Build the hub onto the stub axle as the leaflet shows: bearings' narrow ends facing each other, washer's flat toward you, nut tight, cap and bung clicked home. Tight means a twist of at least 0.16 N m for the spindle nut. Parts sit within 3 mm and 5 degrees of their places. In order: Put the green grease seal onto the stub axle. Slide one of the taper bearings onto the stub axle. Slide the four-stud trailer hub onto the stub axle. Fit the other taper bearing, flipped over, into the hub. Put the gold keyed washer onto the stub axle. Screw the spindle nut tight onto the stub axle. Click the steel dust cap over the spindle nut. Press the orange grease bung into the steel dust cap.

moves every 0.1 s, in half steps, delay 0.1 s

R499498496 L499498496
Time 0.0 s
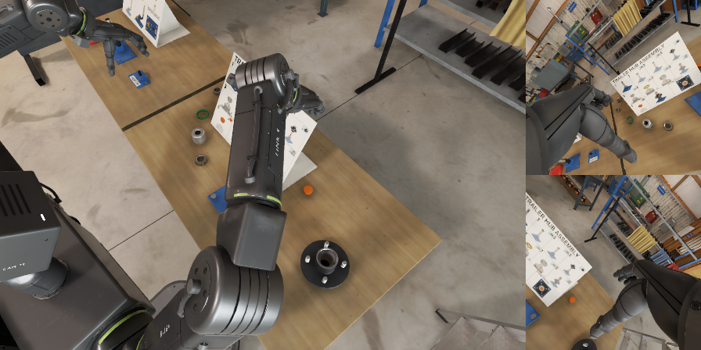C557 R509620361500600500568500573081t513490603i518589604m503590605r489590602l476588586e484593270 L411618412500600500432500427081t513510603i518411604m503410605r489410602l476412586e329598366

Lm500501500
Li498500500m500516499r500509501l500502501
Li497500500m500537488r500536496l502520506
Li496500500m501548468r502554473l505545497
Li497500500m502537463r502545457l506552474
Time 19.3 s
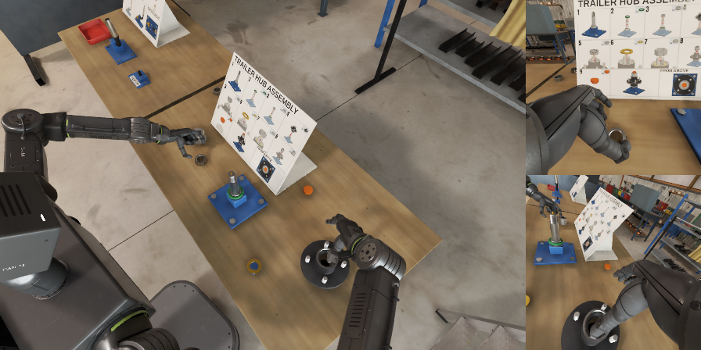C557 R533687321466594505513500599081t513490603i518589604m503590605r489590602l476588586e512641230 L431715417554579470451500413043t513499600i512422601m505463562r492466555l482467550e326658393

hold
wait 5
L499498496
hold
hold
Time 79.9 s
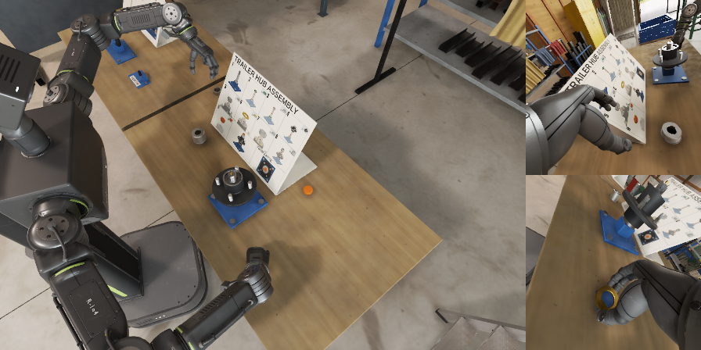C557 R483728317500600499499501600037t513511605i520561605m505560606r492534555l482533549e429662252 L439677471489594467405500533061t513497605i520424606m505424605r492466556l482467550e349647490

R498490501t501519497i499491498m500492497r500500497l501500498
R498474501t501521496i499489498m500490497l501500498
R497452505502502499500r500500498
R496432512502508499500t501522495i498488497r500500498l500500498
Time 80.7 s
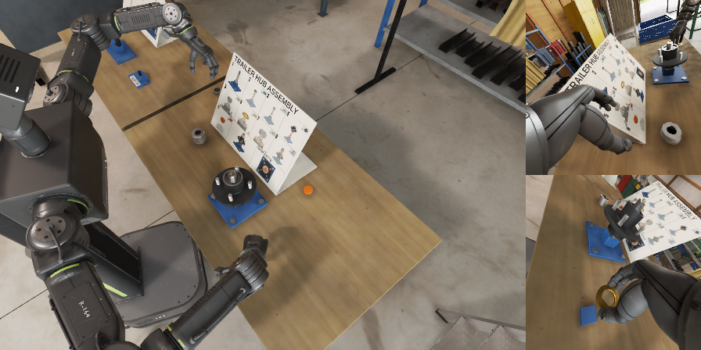C557 R481711324501600499511501599035t512512604i520560605m505560605r492534550l482533545e428657250 L439677471489594467405500533061t513497605i520424606m505424605r492466556l482467550e349647490

R471412604500534500500t503530492r500501498l500501499
R468420612503534501500l500501499
R467424616503534501500t503529492r500501499
R466428619502534499500
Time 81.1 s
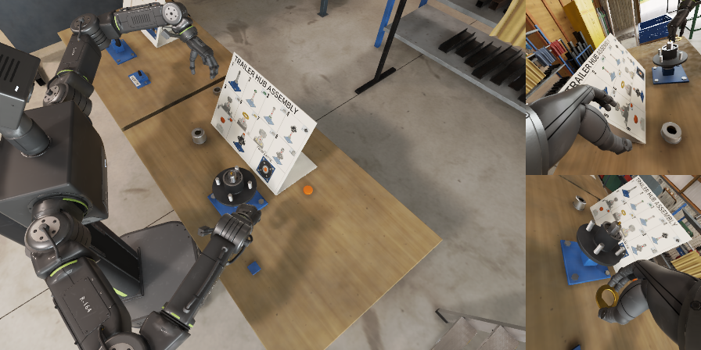C557 R477698340500600499527501596035t512512604i519561605m505560605r492535548l482534543e432654254 L439677471489594467405500533061t513497605i520424606m505424605r492466556l482467550e349647490

R466430619502534499500e564462573
R465430617502534499500
R469432609502532499500
R472436600502530499500
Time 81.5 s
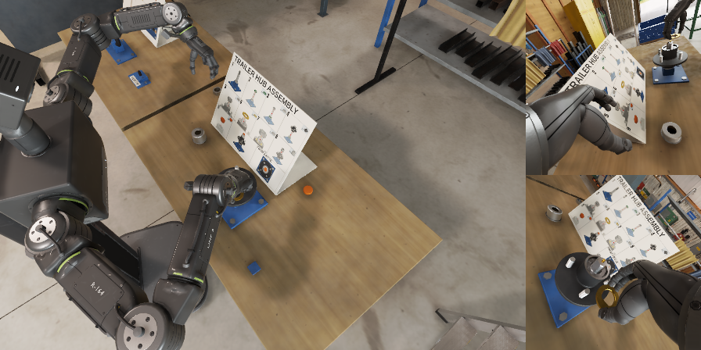C557 R471685362500600499547501588035t512513604i519561605m505560605r492535548l482534543e444647268 L439677471489594467405500533061t513497605i520424606m505424605r492466556l482467550e349647490

R476456580502526499500
R481484557502522499500
R488506534502514499500
Rt503526494i499487496m499488496r500501499l500501499
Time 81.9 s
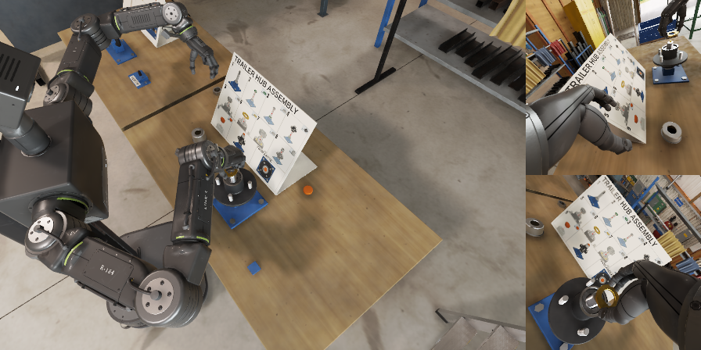C557 R468681374500600499559500581035t512513604i519561605m505560605r492535548l482534543e450643279 L439677472489594467405501533061t513497605i520424606m505424605r492466556l482467550e349647490

Rt502520496i499489497m499491497
hold
Rm500491497
hold
hold
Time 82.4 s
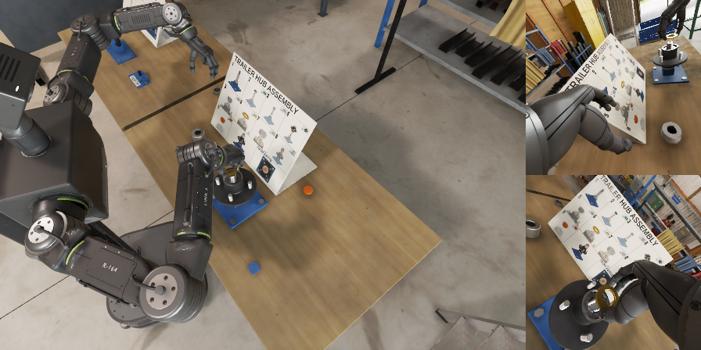C557 R468682374501600500559500580035t512512604i520561605m504560605r492536547l482535542e451643280 L439677471489594467405501533061t513497605i520424606m505424605r492466556l482467550e349647490

hold
hold
R499500496
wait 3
R501504496501500502500
R503510495
R503518495501498502500
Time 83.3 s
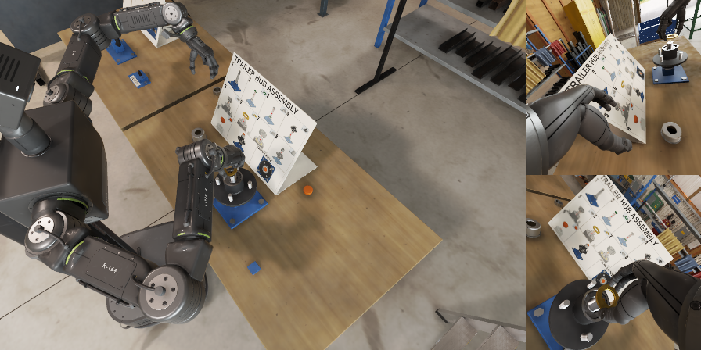C557 R468682374500600500559500580035t512512604i520561605m504560605r492536547l482535542e450644279 L439677471489594467405501533061t513497605i520424606m505424605r492466556l482467550e349647490

R501522496
R499522496
R499518498
R497516499e501500502
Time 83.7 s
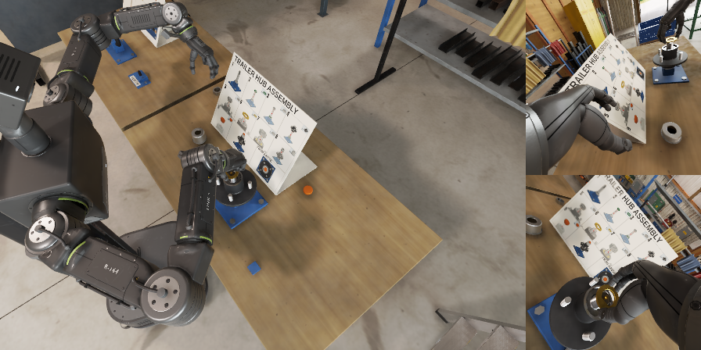C557 R468686374499600500559500581035t512512604i520561605m504560605r492536547l482535542e451646279 L439677471489594467405501533061t513497605i520424606m505424605r492466556l482467550e349647490

R497512499
hold
R499502498
hold
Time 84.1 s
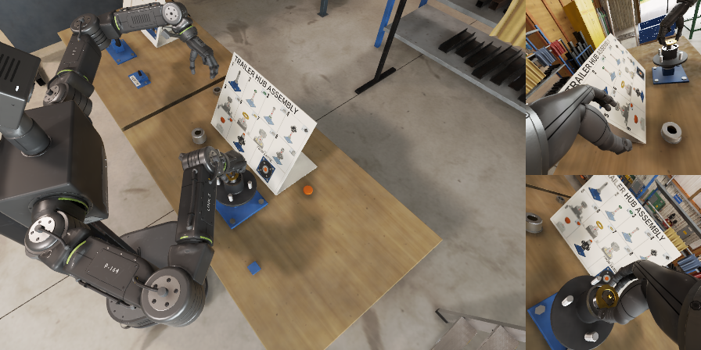C557 R468688374499600500559500581035t512512604i520561605m504560605r492536547l482535542e451645279 L439677471489594467405501533061t513497605i520424606m505424605r492466556l482467550e349647490

hold
R499502498
R499506496
R497510497
R497512497
R497512499
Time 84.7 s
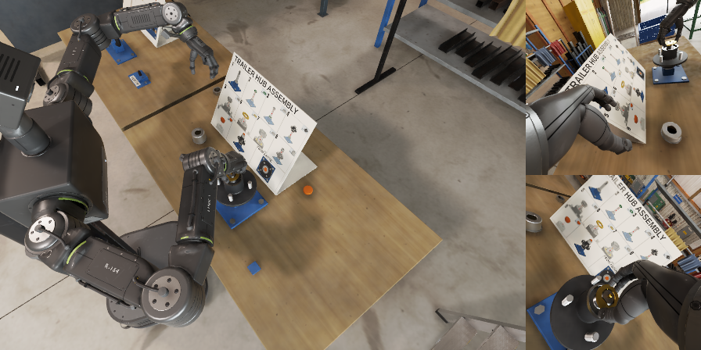C557 R468689374500600500559500581035t512512604i520561605m505560605r492536547l482535542e451646279 L439677471489594467405501533061t513497605i520424606m505424605r492466556l482467550e349647490

R499512498
hold
hold
hold
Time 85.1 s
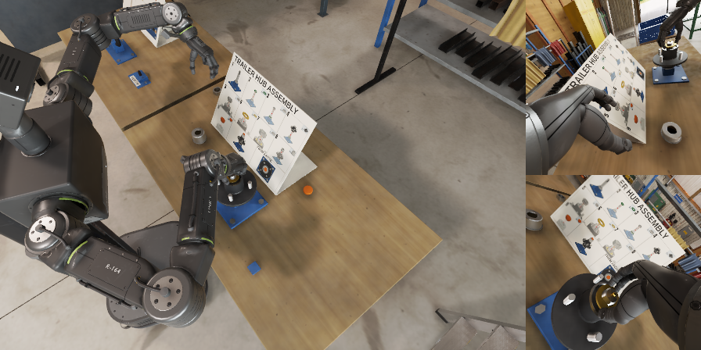C557 R468691374499600500559500581035t512512604i520561605m504560605r492536547l482535542e451647279 L439677471489594467405501533061t513497605i520424606m505424605r492466556l482467550e349647490

hold
Rt500510499i499494499m500496499
Rt499500500i500499500m500499500
Rt500499500i500501500m500501500
Rt500499500i500502500m500502500
